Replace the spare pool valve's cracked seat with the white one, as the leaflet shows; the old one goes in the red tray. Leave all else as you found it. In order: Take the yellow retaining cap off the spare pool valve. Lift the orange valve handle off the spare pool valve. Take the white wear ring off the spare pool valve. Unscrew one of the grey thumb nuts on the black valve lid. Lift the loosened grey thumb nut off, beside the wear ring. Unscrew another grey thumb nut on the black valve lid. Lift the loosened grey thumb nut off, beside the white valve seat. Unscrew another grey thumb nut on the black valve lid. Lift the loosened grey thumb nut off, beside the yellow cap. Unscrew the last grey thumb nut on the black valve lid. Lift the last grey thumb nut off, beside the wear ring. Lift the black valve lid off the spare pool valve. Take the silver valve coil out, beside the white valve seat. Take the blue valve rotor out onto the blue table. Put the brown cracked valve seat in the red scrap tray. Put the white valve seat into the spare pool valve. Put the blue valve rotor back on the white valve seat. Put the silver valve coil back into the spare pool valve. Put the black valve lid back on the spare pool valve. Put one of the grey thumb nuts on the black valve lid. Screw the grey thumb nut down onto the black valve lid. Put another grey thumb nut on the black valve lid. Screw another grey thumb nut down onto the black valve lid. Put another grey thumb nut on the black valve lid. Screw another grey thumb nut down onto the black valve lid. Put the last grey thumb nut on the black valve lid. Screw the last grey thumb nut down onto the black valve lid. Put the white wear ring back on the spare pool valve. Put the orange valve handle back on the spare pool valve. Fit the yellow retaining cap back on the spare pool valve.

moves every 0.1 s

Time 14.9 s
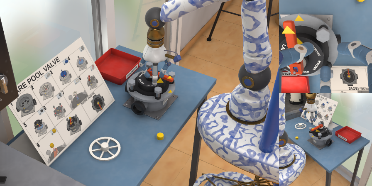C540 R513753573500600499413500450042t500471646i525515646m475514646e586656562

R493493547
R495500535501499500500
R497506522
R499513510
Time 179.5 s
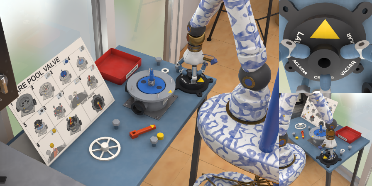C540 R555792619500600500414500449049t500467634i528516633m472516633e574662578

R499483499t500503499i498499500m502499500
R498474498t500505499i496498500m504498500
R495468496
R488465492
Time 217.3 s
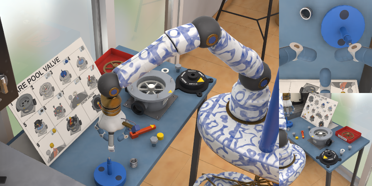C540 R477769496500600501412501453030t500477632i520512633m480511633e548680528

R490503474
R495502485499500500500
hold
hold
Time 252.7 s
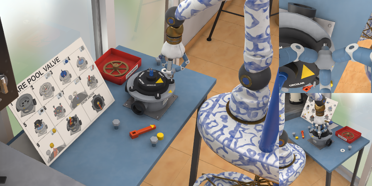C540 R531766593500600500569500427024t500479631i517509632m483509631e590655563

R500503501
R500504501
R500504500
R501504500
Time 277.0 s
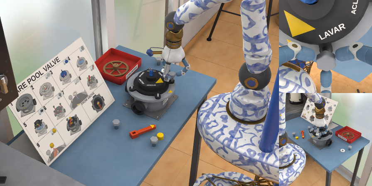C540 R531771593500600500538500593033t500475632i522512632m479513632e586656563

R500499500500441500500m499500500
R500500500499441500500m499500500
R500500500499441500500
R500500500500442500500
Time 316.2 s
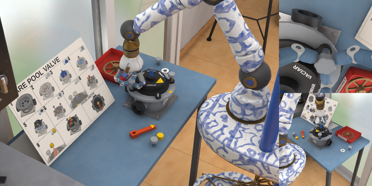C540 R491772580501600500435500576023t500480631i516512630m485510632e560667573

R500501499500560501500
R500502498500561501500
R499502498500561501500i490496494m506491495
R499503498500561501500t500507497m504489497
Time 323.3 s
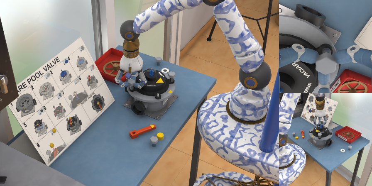C540 R492773580501600500426501567023t500480631i516512633m483507631e560667573

R499501499501560501500
R499502498501561501500
R498502498500561501500t500505498m507494496
R498502498500560501500m503491498
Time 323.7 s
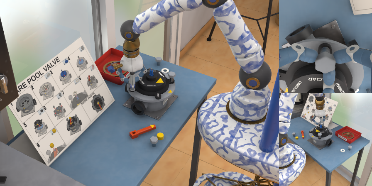C540 R492772580501600500505499600023t500479632i516511633m489513629e559666568

R498503498500561502500
R498503499500561502500
R498503499500561501500t500506497m502490498
R497502500500560501500
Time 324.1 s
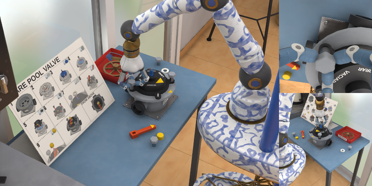C540 R492773580501600500581499558022t500479632i515512632m486511630e558667563

R498502500501556501500
R498502500501535501500
R498501500500513500500
R498502500500504500500
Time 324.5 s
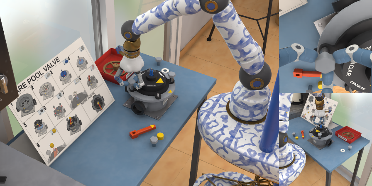C540 R492773580500600500599500511023t500479632i516511632m487511630e557666559

Ri488493490m503490497
hold
R499500500500500500500
Rm502489498
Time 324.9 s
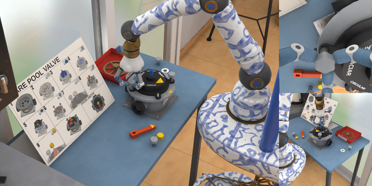C540 R492773580500600501599499511023t500479632i516511632m487511630e557666559

hold
hold
R500500500500500500500
Rm502489497
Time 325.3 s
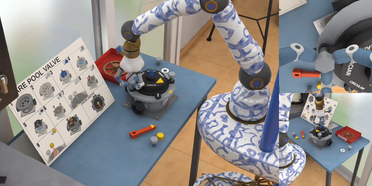C540 R492773580500600501599500512022t500478632i516510632m486510631e558666559

hold
hold
R500500500500500500500
hold
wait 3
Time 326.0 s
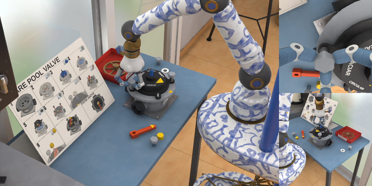C540 R492773580500600501599500513023t500478632i516510632m485509631e558666559

R498501500500502500500t500504498i493497495m502496498
R497502501499503500500t500501500i499500500m500499500
R497502501t500499500i501500500m499500500
Rt500498500i501500500
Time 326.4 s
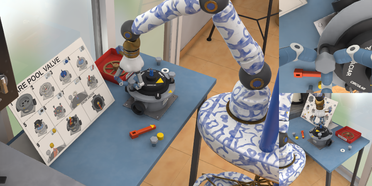C540 R492773580500600500599500510026t500477632i517512632m484511632e557666559

Rt500497500i502500500m498499500
R499501500t500497500i503500500m498499500
R499493500500501500500t500496500i507502500m493502500
R499484501i508502500m492503500
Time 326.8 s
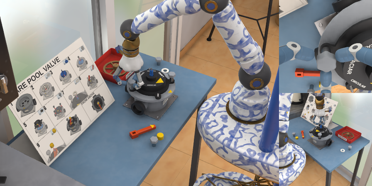C540 R491771580500600500600500509034t500473632i521513632m480512632e558666559

R500477501i505502500
R501475499i502501500m497501500
R502482496500496500500t500499500
R503492492500490500500
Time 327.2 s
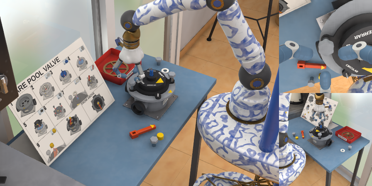C540 R492762579500600500599500514041t500472632i525514632m475514632e562664559

R506502483500477500500
R510508473500464500500
R514512465500455499500m500500501
R515514461499451499500
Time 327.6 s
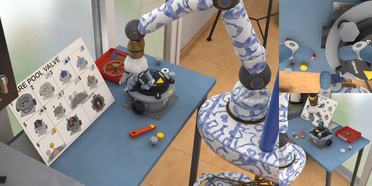C540 R497766567500600501576500565041t500471632i525514632m475514632e566662557

R516516460499449500500
R516517460499449500500
R515517460500449500500
R515517460500448499500
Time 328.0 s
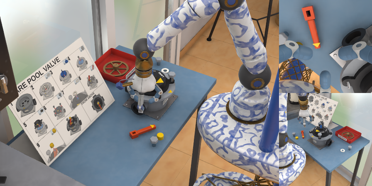C540 R504773549500600501508499600041t500471632i525514632m475514633e568661555

R515517461499449499500
R515519462499449500500
R514520464499451500500
R513519466500455499500
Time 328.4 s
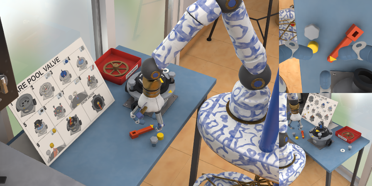C540 R511782533500600500437500578041t500471632i525514632m475514633e566662552

R510517475500467500500
R506513485499480500500
R503507493499490500500
hold
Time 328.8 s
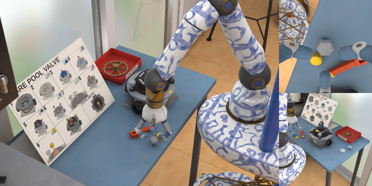C540 R513786527500600500418500558041t500471632i525514632m475514633e563663550

hold
hold
R500505500
R500511499
R500515499
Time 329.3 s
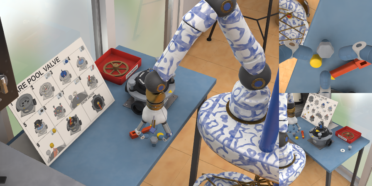C540 R513789526500600500419500558041t500471632i525514632m475514633e561664550

R500515500t500503500i498499500m503499499
R500512501t500505500i496498500m505498499
R500508500i496498500m505498500
R500504500t500503500i496498500m504498500
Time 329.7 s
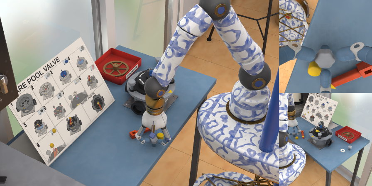C540 R513794526500600500419500558033t500476632i522513632m479512632e557667549

Rt500503500i496497500m504497500
Ri496497500m504497500
Rt500503500i496497500m504497500
Rt500499500i499500500m500499500
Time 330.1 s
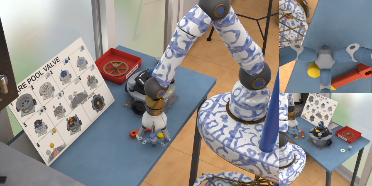C540 R513794526500600500419500558026t500478633i518510633m483510633e557667549

Rt500502498i496498497m504498497
Rt500505496i492496494m508495494
Rt500508496i490494493m511494493
R501499500t500505498i494496497m507496496
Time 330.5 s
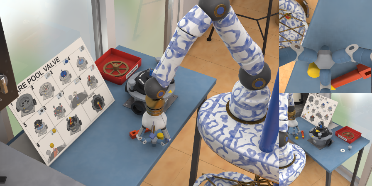C540 R513795526500600500419500558024t500478631i517510631m484509632e557667549

R501493501500499500500
R500486503500495500500t500504498
R501481509500486500500
R502480514500476499500
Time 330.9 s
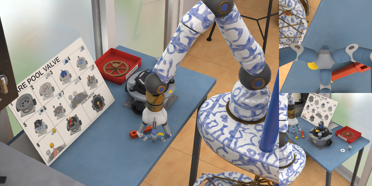C540 R513789528500600500413500550024t500478632i517509632m484510632e561664551

R502481517500464499500
R502483518500455500500t500506497i492496495m507495495
R502484520500449500500t500507497i491495495m508495495
R502484520500447499500t500507496m509494494
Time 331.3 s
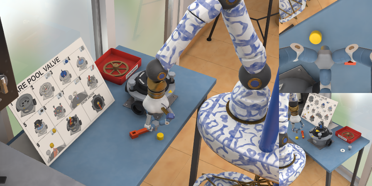C540 R514782536499600500401499489024t500478632i517509631m484509632e567661558

R502485521500446499500e513496517
R503485521500446499500e514496516
R503485521500446499500
R502486521500446500500
